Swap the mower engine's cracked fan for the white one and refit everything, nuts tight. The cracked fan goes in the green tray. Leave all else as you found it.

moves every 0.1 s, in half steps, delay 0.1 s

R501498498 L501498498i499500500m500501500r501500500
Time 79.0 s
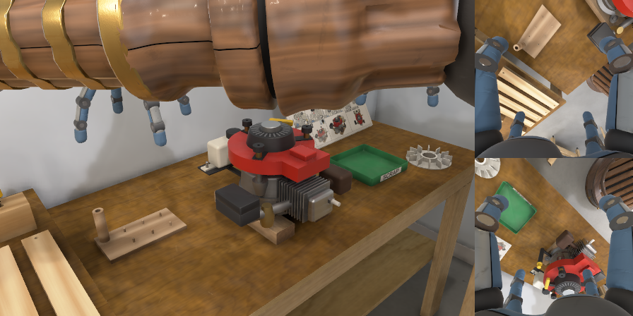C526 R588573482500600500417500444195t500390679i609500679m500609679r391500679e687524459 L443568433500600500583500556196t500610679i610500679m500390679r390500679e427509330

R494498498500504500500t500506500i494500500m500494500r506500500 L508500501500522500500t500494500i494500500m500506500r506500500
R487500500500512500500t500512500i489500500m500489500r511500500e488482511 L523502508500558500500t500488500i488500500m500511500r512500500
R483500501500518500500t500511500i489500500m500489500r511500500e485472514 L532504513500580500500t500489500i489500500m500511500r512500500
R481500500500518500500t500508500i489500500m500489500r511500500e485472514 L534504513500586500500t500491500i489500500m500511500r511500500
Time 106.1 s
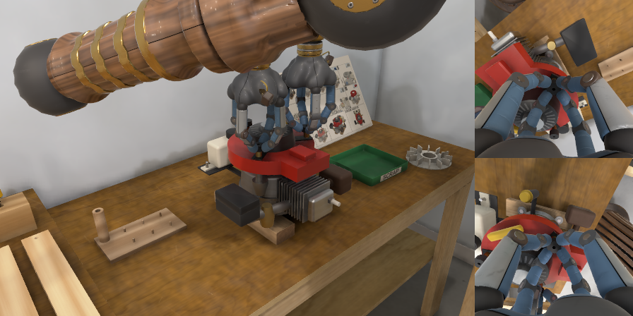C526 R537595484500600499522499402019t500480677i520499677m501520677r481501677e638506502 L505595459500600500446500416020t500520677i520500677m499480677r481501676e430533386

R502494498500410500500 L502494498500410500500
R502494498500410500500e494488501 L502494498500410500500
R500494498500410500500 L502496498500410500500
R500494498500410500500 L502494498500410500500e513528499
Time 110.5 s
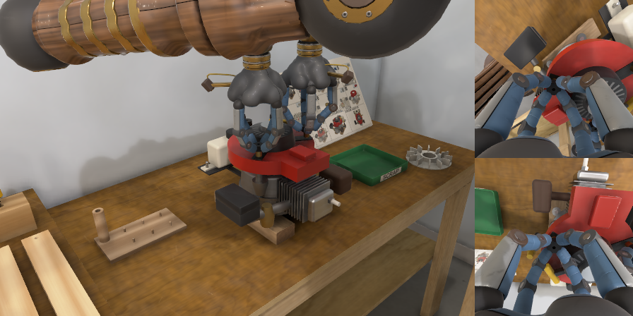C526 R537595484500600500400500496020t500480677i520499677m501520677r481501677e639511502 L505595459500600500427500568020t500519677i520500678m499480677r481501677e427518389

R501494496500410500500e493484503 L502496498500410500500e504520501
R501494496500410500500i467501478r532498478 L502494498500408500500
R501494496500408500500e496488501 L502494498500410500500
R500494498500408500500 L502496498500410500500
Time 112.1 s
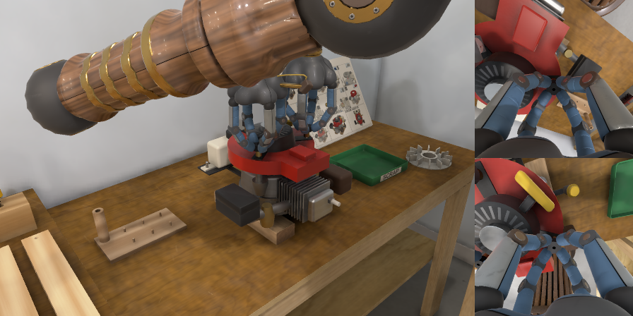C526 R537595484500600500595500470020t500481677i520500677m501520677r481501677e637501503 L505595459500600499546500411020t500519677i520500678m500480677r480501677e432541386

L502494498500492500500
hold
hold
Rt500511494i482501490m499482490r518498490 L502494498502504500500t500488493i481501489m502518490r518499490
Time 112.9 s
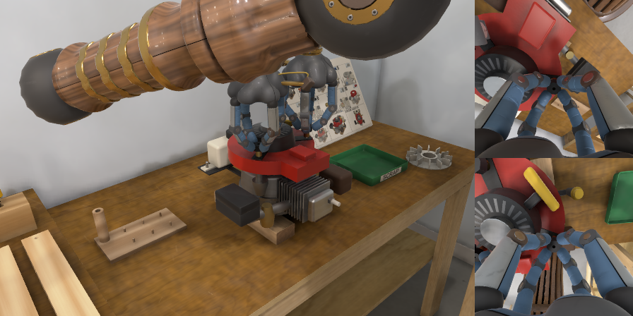C526 R537593484500600500594500466024t500478678i522499678m501522678r478501678e637500503 L505593459500600500543500410024t500522678i521499679m499478678r478502678e431536387

R500492498500582500500m500502500r499500500 L500494498500584500500t500502500i503500500m500497500r498499499e493470505
R500498498500588500500t500497501i503500501m500503501r496499501 L500498498500588500500t500503501i505500501r497499501
R500500498500590500500t500497501i503500501m499504501r496499501e498514502 L498498500500590500500t500503501m500497501r497499501
R501500496500590500500t500497501i503500501r496499501 L500498498500590500500t500503501i503501501m500497501r497500501
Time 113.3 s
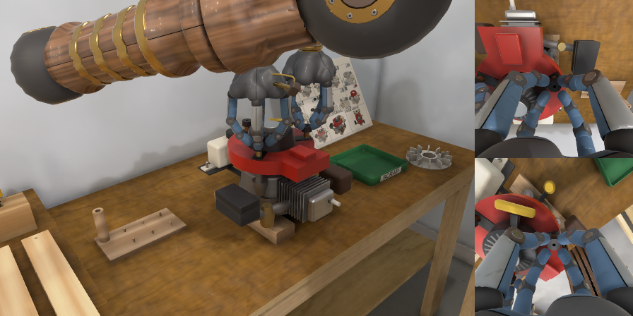C526 R537592484500600500555500416028t500476678i524500677m501524678r476500678e638501503 L505592459500600500479500402028t500524678i525499678m499476678r476501678e429529388

R502498498500590500500i503500501e498508500 L501498496500590500500t500503501
R502498498500590500500t500498501i502500501m500502501 L501500496500590500500r498500501
R500498498500590500500e498508500 L500498498500590500500i501500500e497474505
R500498498500590500500 L500498498500590500500
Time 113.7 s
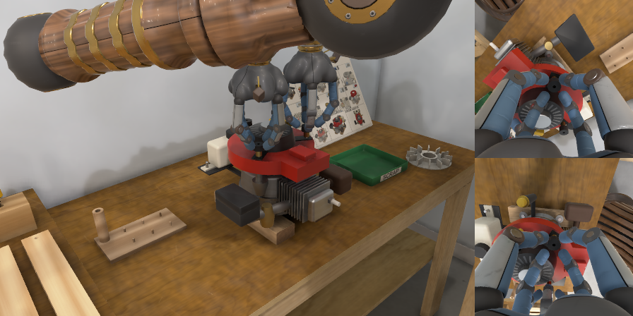C526 R537592484500600500488500401034t500473679i527500678m500527679r473500679e638503503 L505592459500600500421500438033t500527679i526500679m499474678r474500679e428524388

R500498498500590500500 L500498498500590500500m501499500
R500500498500590500500e496510499 L500498498500590500500e499482504
R501500496500590500500 L502498498500590500500
R501498496500590500500 L502498498500590500500e497478503
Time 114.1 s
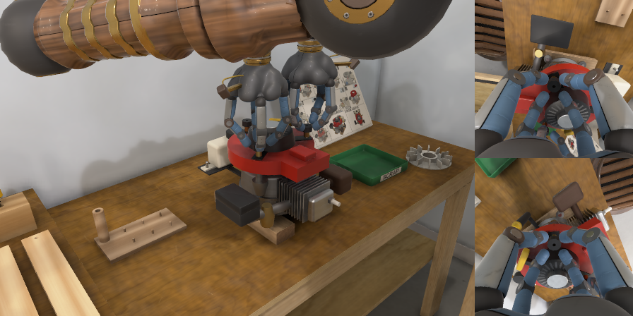C526 R537592484500600500427500432034t500473679i527500679m500527679r473500679e639504503 L505592459500600500400500504034t500527679i527500679m500473678r473500679e427519389

R500498498500590500500e500514500 L500498498500590500500
R502498498500590500500 L500498498502590500500
R502498498500590500500e496512499 L500498498502590500500
R500498498500590500500 L500498498500590500500
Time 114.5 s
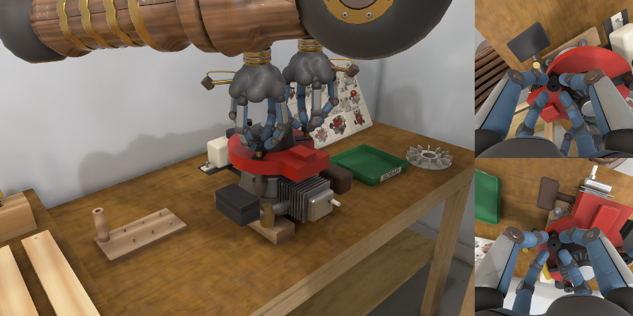C526 R537592484500600500400500495035t500473679i527500679m500527679r473500679e639507502 L505592459500600500426500567035t500527679i527500679m500473678r473500679e427514390

R498498498500590500500e496512499 L500498498500590500500e503484507
R500504498500590500500 L500502498500590500500
R502510498500590500500e498522498 L500510498500590500500
R502512498500568500500t500506500i495500500m500494500r505500500e496516499 L502512498500568500500t500495500i494500500m500505500r506500500
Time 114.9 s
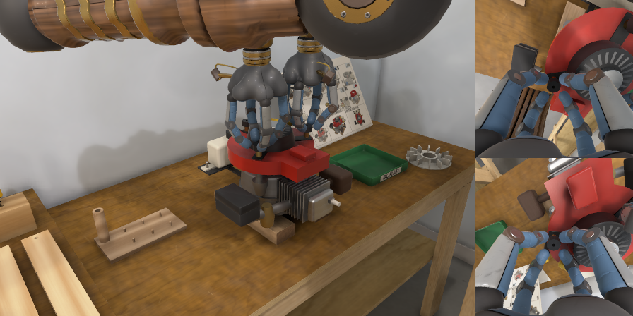C526 R537593484500600500420500560035t500473679i527500679m500527679r473500679e639510502 L505593459500600500486500599035t500527679i527500679m500473678r473500679e427511390

R500506498500530500500t500511500i489500500m500489500r511500500e498510500 Lt500489500i489500500m500510500r511500500
R500498498500484500500t500504498i495500498m500494498r506500498 L501500496500484500500t500497499i496500498m500503499r504500498
R500496498500440500500t500511494i483500491m500483491r517500491 L501496496500442500500t500491494i485500491m500515492r515500491
R500498498500416500500t500521486i471500480m500471480r529500480e496486501 L501498496500416500500t500482488i472500481m500528482r528500481e498516498
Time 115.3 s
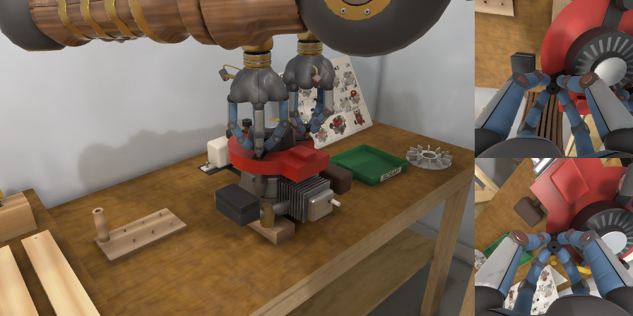C526 R537594484500600500426500567024t500478679i522500679m500522679r479500679e639512502 L505594459500600500496500600025t500522679i523501679m501477679r479500679e427510391

R500494498500410500500t500525484i464500475m500464474r535501475 L500496498502408500500t500475484i464499475m499534476r535500475
R501494496502410500500m500466476e498486502 L500494498502410500500t500477486i466499477r534499477
R501492496500410502500i466501476m499466476r533499477 L502494498500410500500t500478486m501533478
R501492496500410500500e494484501 L502494498500410500500e503516503
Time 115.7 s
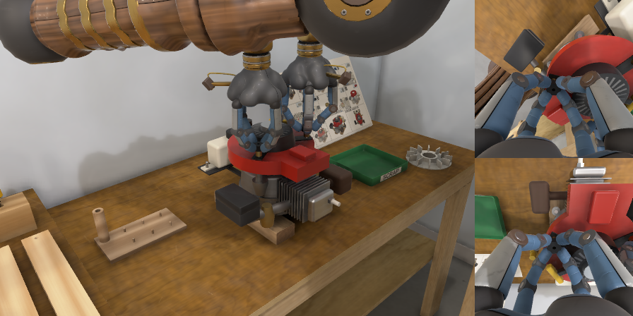C526 R537595484500600500400500505020t500480677i520499678m501520678r481501677e639509502 L505595459500600500433500574020t500519677i520499677m499480677r481501677e427514390

R501492496500410500500m498466476e489480502 L502494498500410500500i467501478
R501492496500408500500e496488501 L503494497500410500500
R501492496500408500500e496488501 L502494498500410500500
R501492496500410500500e496490501 L502494498500410500500
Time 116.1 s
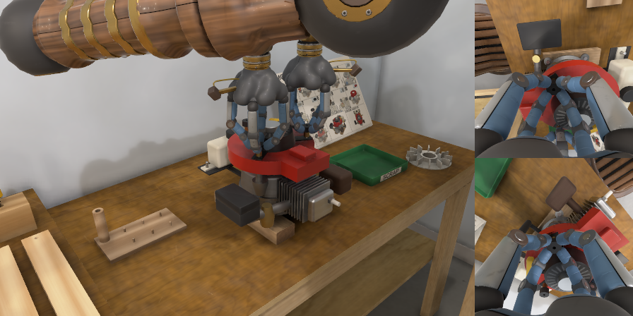C526 R537595484500600500421500439020t500480677i521499678m501520678r481501677e638506503 L505595459500600500401500513020t500519677i520500677m499480677r481501677e427518389

R501492496500410500500e496492501 L502494498500410500500
R501494496500410500500e496492501 L502494498500410500500
R503492497500410500500 L502494498500410500500
R502492498500410500500e496488501 L502494498500410500500i467501477m502532478r533498477
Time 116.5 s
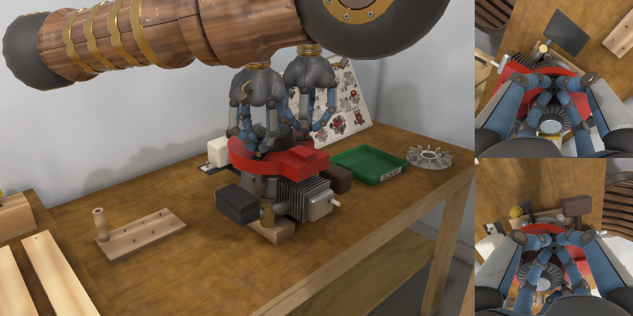C526 R537595484500600500478500402020t500480677i520499678m501520678r481500677e638504503 L505595459500600500415500447020t500519677i520500677m499480677r481501677e428523388

R502492498500410502500e496488501 L502494498500410500500
R502492498500410502500i466502476r532498477e498492502 L502494498500410500500
R502492498500410500500e496492501 L502494498500408500500e504512501
R502492498502410500500e494492501 L502494498500408500500e508524502
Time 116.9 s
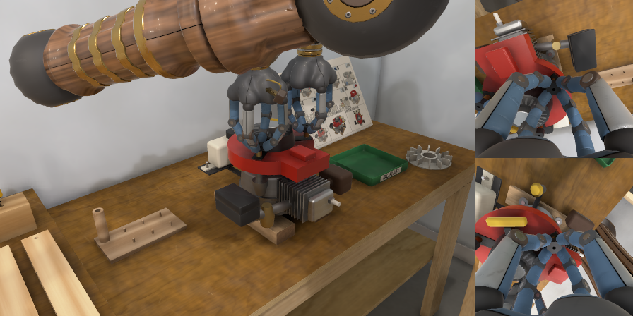C526 R537595484500600499546500411020t500480677i520499677m501520678r481500677e637501503 L505595459500600500470500405020t500519677i520500677m499480677r481501677e429529388

R502492498500410500500e496492499 L502494498500410500500e508522502
R502492498500410500500e496492499 L502494498500410500500e512532501
R502492498500410500500e496494499 L502494498500410500500e508524500
R502492498500432500500e498496500 L502494498502432500500i467502477m503532477e510526500
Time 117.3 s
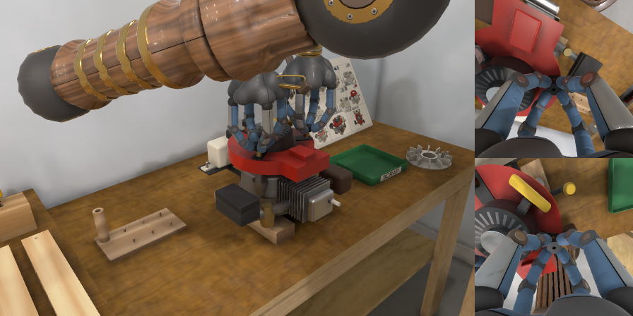C526 R537595484500600500592500462020t500480677i520499677m501520678r481500677e637499503 L505594458500600499538499408020t500519677i520500677m499480677r481501677e430535387

R502492498500468500500e500498500 L502494498502468500500
Re498500502 L502494498500492500500
hold
Ri466501476m499466476r533500476
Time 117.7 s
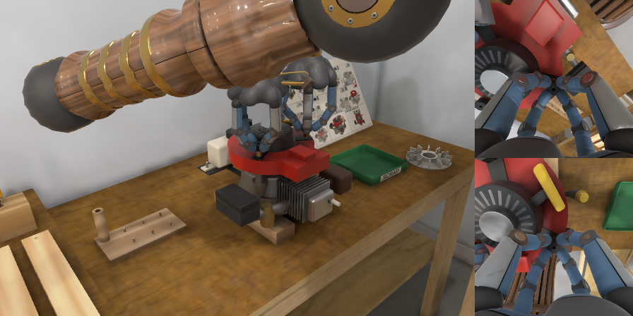C526 R537595484500600500599500484020t500480677i520499677m501520678r481500677e637499503 L505594459500600499559500419020t500520677i520500677m500480677r481501677e431539387

hold
Rt500512493i481500489m500481489r518500489 Lt500488493i482501490m502517490r518499490
R502492498500502500500t500501500i499500500m499500500r500499500 L502492498500504500500t500501500i499500500m500501500r501500500e496484507
R502488498500520500500t500499500i501500500m500501500r499500500 L502490498500522500500i501500500m500499500r499500500e489454512
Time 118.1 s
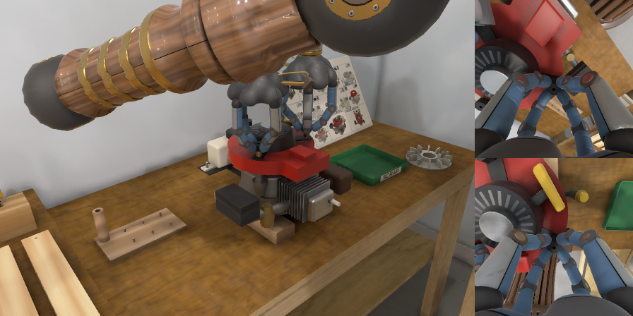C526 R537595484500600500599500483021t500480678i521499678m501520678r480501678e637499503 L505594458500600499558500419021t500520677i520500678m500480677r480501678e431538386

R502484498500550500500t500499500i501501500m500501500r499500500 L502486498500550500500t500501500i501500500m500499500r499500500e487446512
R502486498500570500500t500498499i501501499m500501499r499500499e498498500 L502486498500570500500t500501499i502500499m501499499r499499499e492460508
R500494498500582500500t500498499i503500499m500502499r498500499e498502500 L500490498500582500500t500502499m500498499r499499499e495472505
R498498498500588500500t500498500m500503500 L500496498500588500500t500502500i502500500e495476503
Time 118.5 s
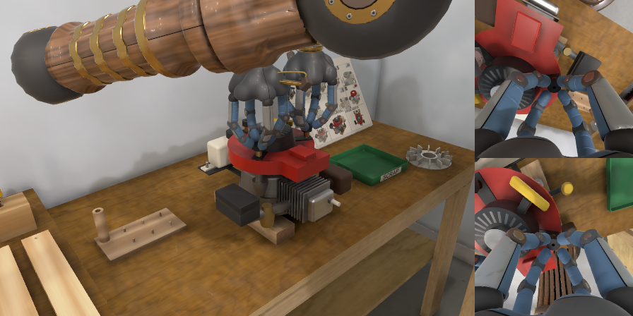C526 R538592484500600500584500445025t500478678i522500678m501522678r478501678e637498503 L505592459499600500521500402024t500522677i522500678m500478677r478501678e429529388

R500500498500590500500t500497501i503500501m500504501r496500501 L500500498500590500500t500502501i503500501m500498501r497500500
R500498498500590500500t500497501i503500501m499503501 L500500498500590500500t500502502i503500501m500497502r497500501
R500498498500590500500i502501501r497499501e496508501 L500498498500590500500t500503501i503500501r497499501e495474503
R501498496500590500500m499502501 L500498498500590500500m501498501r498499501
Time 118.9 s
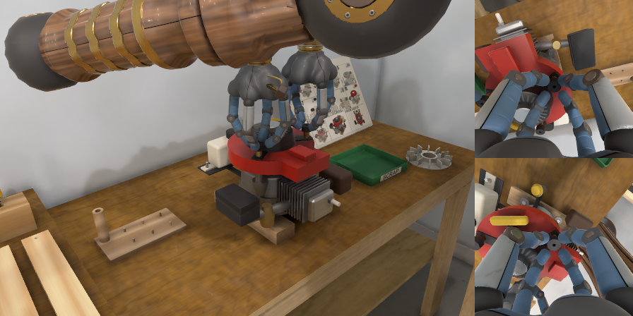C526 R537592484500600500529500404032t500474678i526499678m500526678r475501678e638500503 L505592459499600500453500412030t500525678i525500678m499475678r475501678e428524389

R501498496500590500500e496510501 L500498498500590500500
R502500498500590498500i501500501 L500498498500590500500i501500500m500498500r499500500
R502500498500590498500e496508501 L502498498500590500500r499500500
R500498498500588500500t500499501 L502498498500590500500m500499500
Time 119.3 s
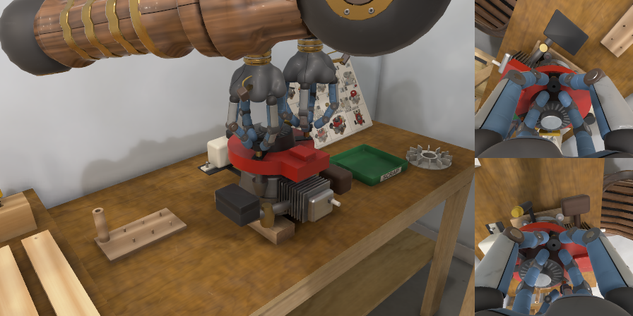C526 R537592484500600500460500408034t500474678i527500679m500527679r474500678e638502503 L505592459500600500407500463034t500527678i527500678m500473679r474500679e427518389

R500496498500586500500e498508500 L500496498500588500500e500502500
R500498498500586500500 L501498496500586500500
R500500498500588500500e500512500 L501500496500586500500
R500498498500590500500 L500498498500588500500
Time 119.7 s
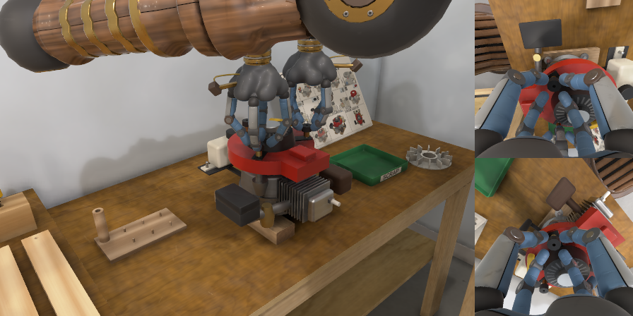C526 R537592484500600500412500453035t500473679i527500679m500527679r473500678e638503503 L505592459500600500404500529034t500527678i527500678m500473679r473500679e427517389

R500498498500590500500e498512500 L500498498500590500500
R500500498500590500500 L500498498500590500500
R500498498500590500500e498510500 L500498498502590500500e499480504
R501500496500590500500 L502500498502590500500
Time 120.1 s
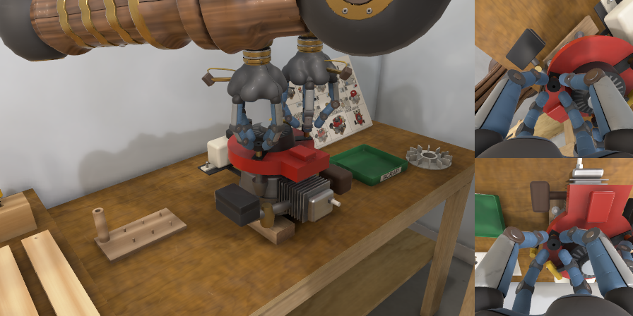C526 R537592484500600500402500521035t500473679i527500679m500527679r473500678e639506502 L505592459500600500445500584034t500527678i527500678m500473679r473500679e427514390

R503504497500590500500 L500504498500590500500
R502510498500584500500t500504500i497500500m500497500r502500501e494516499 L500510498500584500500t500498500i498500500m500502500r502500500
R500508498500550500500t500510500i491500500m500491500r507500501e496508499 L500508498500550500500t500493500i492500500m500508500r508500500
R500502498500508500500t500505499i496500499m500496499r503500500 L500502498500508500500i494500500m500506500r506500500
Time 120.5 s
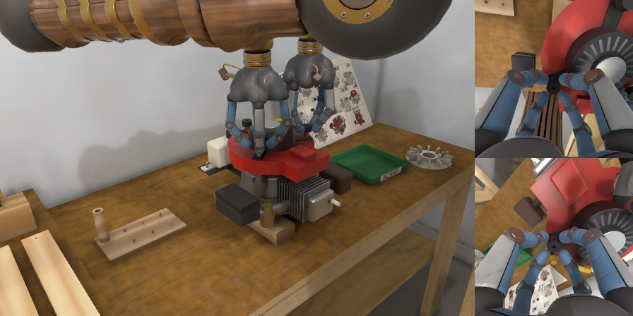C526 R537594484500600500434500575031t500475679i526500679m500526679r474500679e639509502 L505594459500600500506500600032t500526678i526500679m500474679r474500679e427511391

R500500498500460500500t500508496i487500494m500487494r512500494 L500498498500462500500t500494497i490500495m500510495r510500495
R500500498500426500500t500516490i477500486m500477486r523500486 L501498496500426500500t500486492i478500487m500523487r522500487e498514498
R500498498502412500500t500525484i466500477m501465476r534500477e496488501 L500500498500410500500t500477485i466499477m499534477r533500477
R500496498502408500500t500525484i466500477m500465476r534500477 L502496498500408500500t500477485i466499476m500534476r534500476
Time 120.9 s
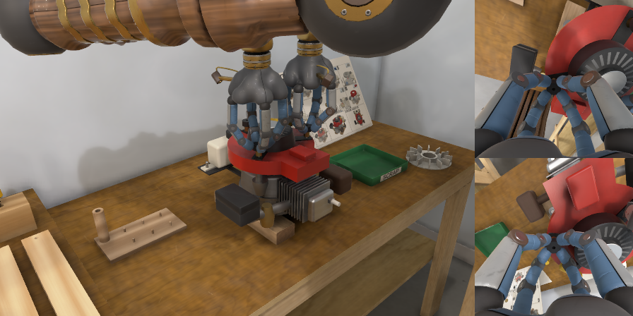C526 R537594484500600500412500547021t500480678i520500678m500520678r480500678e639509502 L505594459500600500471500596021t500520677i520500677m500480677r480500677e427512390

R500496498500408500500e493484503 L502496498502410500500i467500477m500533477
R500494498500410500500i466501477 L502496498502410500500m501533477r533499477e500526498
R500494498500410500500 L502496498500410500500
R500496498500410500500 L502496498500410500500e504518501
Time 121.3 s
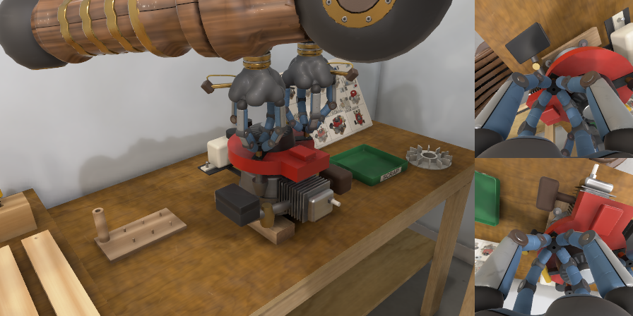C526 R537594484500600500402500479020t500480678i520499677m501520677r481500677e638505503 L505594459500600500416500554020t500519677i520499677m499480677r480501677e427516389

R500496498500410500500 L502496498500410500500
R500496498500410500500e496490501 L502496498500410500500
R500496498500410500500 L502496498500410500500
R500496498502410502500e496492499 L502496498500410500500e506522501
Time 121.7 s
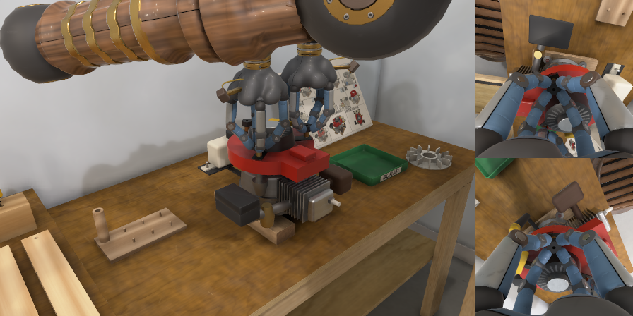C526 R537594484500600500439500421019t500480678i520499677m501520677r481500677e638503503 L505594459500600500401500487020t500519677i520500677m499480677r480501677e427521389

R500494498500410502500 L502496498500410500500
R502496498500410500500m498466476r532498478e496492501 L502496498500410500500e504522499
R502496498500410500500 L502496498500410500500i468502477m502533477r533498477
R501498496500410500500e496494501 L502498498500410500500e504516501
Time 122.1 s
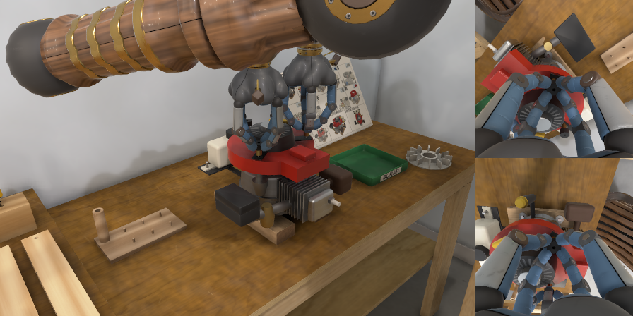C526 R537594484500600500504500400019t500480678i520499677m501520677r481500677e637501503 L505594459500600500432500427020t500519677i519499677m499480677r480501677e428526388

R500500498500410500500 L502500498500410500500
R502498498500410500500e496496501 L500498498500410500500
R502498498500410502500 L500498498500410500500e511538496
R500498498500410502500e498496500 L502500498500410500500
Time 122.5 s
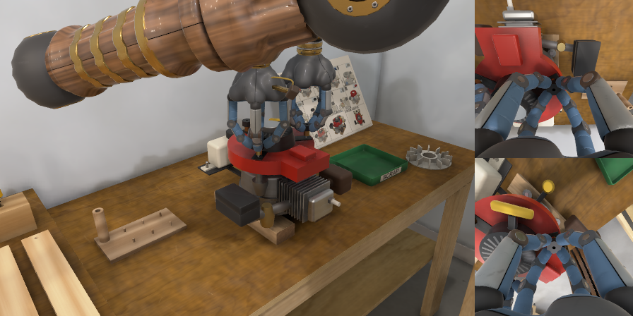C526 R537593484500600500567499426019t500480678i520499677m501520677r481500677e637499503 L505593459500600500495500400020t500519677i519499677m499480677r480501677e429530388

R503500497500410500500i466502476m497466476r532497478 L502500498500410500500i468503478m504533477r533497477e510540500
R500494498502416500500 L500494498500416500500
R500496498502448500500 L500496498502448500500e504502501
R502496498 L502496498e495480505
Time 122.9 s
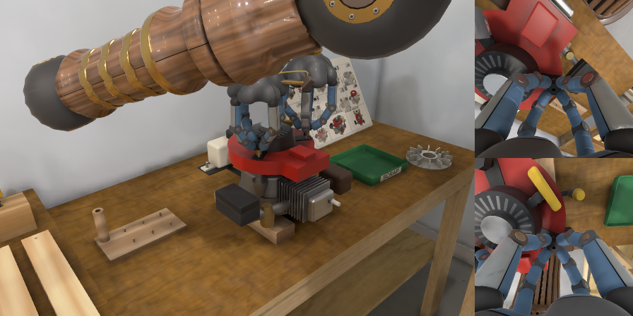C526 R537594484500600500598500481019t500480678i520500677m500520677r480500677e637497503 L505594459500600499556499417020t500519677i519500677m500480677r480500677e432539387

R502494498 L502494498500498500500e492470507
R500494498t500519488i473502482m498473482r525497484 L500492498e494472507
Rt500517490i476502485m498476485r522497487 L500494498e497484503
hold
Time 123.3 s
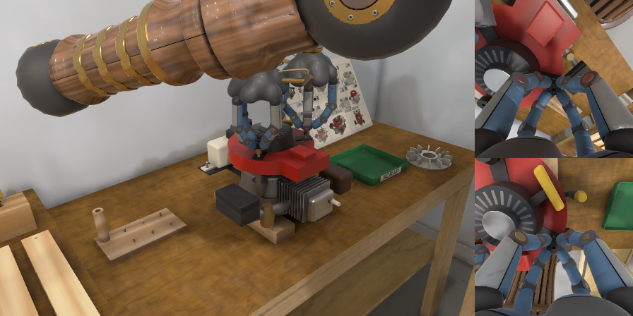C526 R537593484500600500599500484020t500480678i520500677m500520677r480500677e637497503 L505593459500600500559500419020t500519677i519500677m500480677r480500677e430533388

hold
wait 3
L500500498
hold
hold
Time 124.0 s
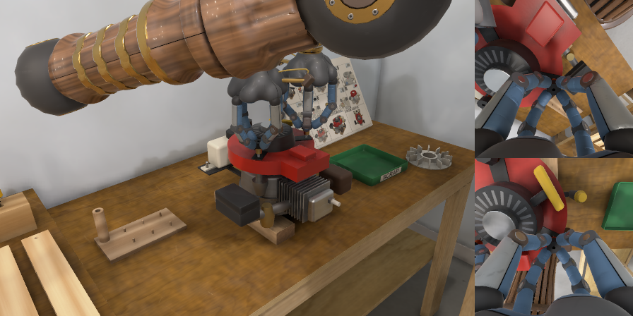C526 R537593484500600500599500483020t500480678i520500677m500520677r480499678e636497503 L505593459500600500558500419020t500519677i519500677m500480677r480500677e430533388

hold
R502476498 L502480498
R502452498 L502458498
R500432498e503462497 L501436496e495452513
R500422500498504500500e503456495 L498424500500502500500e489418514
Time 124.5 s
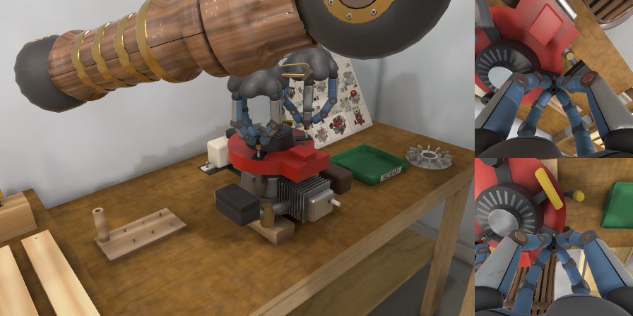C526 R537586484500600500599500483020t500480678i520500677m500520677r480499678e638492502 L505587459500600500558500419020t500519677i519500677m500480677r480500677e429527389

R505422515498522500500e511458494 L481428510500512500500e488422508
R512434537500544500500t501520488i473502483m498472482r526497484e518466494 L463448521500526500500e490452498
R516460559500566500500t501522486i470502480m498469479r529497481e522478495 L439490534500542500500e490484488
R517484571500582500500t501524484i467502477m498466476r532497478e519490496 L420526546500552500500e493506484
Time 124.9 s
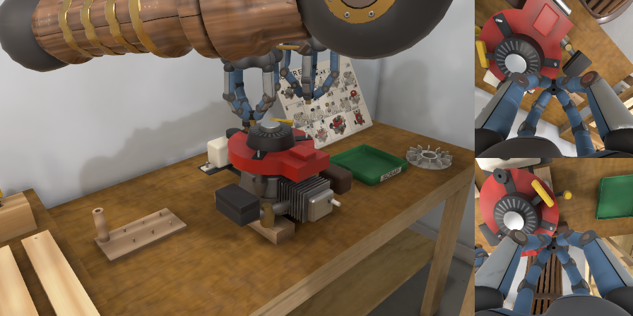C526 R539572488500600500594500466020t500480678i520500677m500520677r480499677e641484501 L501574461500600500550500413020t500519677i519500677m500480677r480500677e427516389

R518498576500586500500e517496498 L413544551500556500500e495512487
R521500574500586500500e513498499 L414546549500558500500e496510491
R521502570500588500500i467501477e509500498 L416544547502558502500e499512494
R520504568500588500500e504502499 L416544545503558503500e502508500
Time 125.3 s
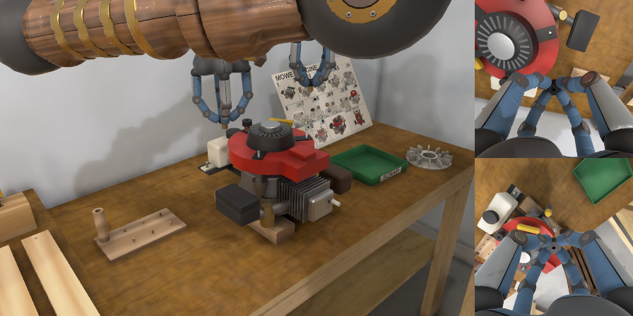C526 R543570505500600499555500416019t500480678i520500677m500520677r480499677e646482500 L482582472501600499509499400020t500519677i519500677m500480677r480500677e425517386

R517512563502586500500e500506502 L414546547502558500500e505508507
R514522556502586498500e495510503 L412544548502558500500e510522512
R514534548500588498500e491516504 L414546549502558502500e515528518
R511544541500588500500e491520504 L416548547503558503500e517520524
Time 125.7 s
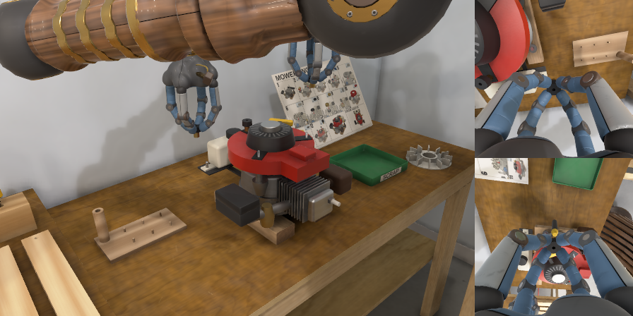C526 R547573519500600500490500401019t500480678i520500677m500520677r480499677e648482500 L463592483501600499465499406020t500519677i519500677m500480677r480500677e426520386

R509552535502586500500e489524506 L418548548503556503500t499478486i468504478m504533477r533496477e518512529
R510558527502586500500e486532507 L425552543502550502500e523514534
R509566523502588500500e486536507 L447564529502536502500e524526530
R506572520502588500500e482540506 L470574516503522503500e522534521
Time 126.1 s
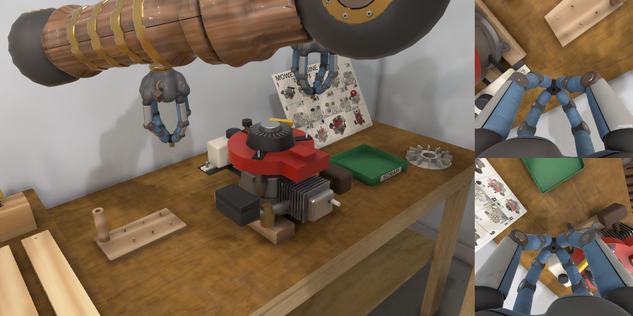C526 R549585528500600499430499429019t500480678i519500677m500520677r480499677e646487501 L445604494501600499430500429020t500519677i520501677m501480677r481499677e430523391

R506572518502586500500e480544506 L489582506503510503500e521542515
R506572518502586500500e480546506 L498584500t499478486i467502478m501533478r532499478e522544513
R506574518500588500500e476546505 L503584497502500502500
R506574518500588500500 L503582497
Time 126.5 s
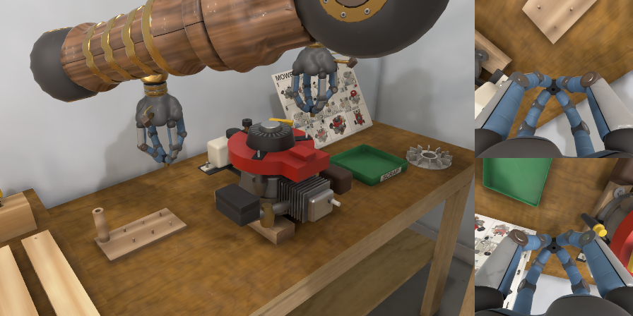C526 R550602533500600500401500489019t500480678i519500677m500520677r480499677e644495502 L441621497500600500423500437020t500519677i520501677m502480677r481499677e433531394

R504578517502586500500 L502578498i467501477
R505584515502578500500e475558501 L502570498e529534519
R504584511502556500500e476556499 L503554497
R505582505502534500500e474558498 L500538498
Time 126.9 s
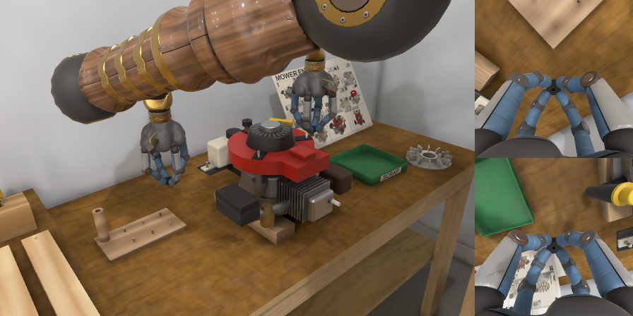C526 R551620537500600499414500551019t500480678i519500677m500520677r480499677e640506502 L441639497500600500423500437020t500519677i520501677m501480677r481499677e438540396

R502580498502516500500e474558496 L501532496
R500572498e477556495 L501526496
R500556498e481546494 L500514498
R501542496e480534496
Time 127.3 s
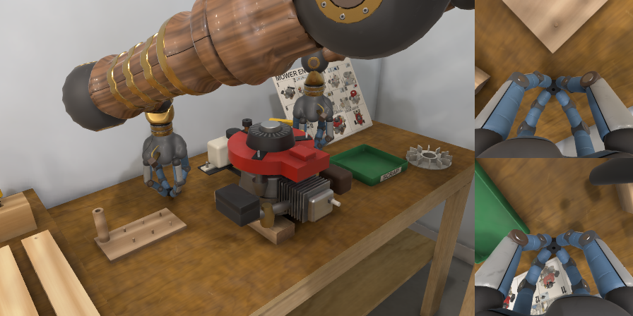C526 R551638538500600500424501565019t500480678i519500677m500520677r480499677e636518502 L441647497500600500423500437020t500519677i520501677m501480677r481499677e440544397

R500532498
R500528498t501522486i470501480m499469479r529497481 Li467501477m500533477r532500478
R500516498t501517490i477501486m498476485r522497487
hold
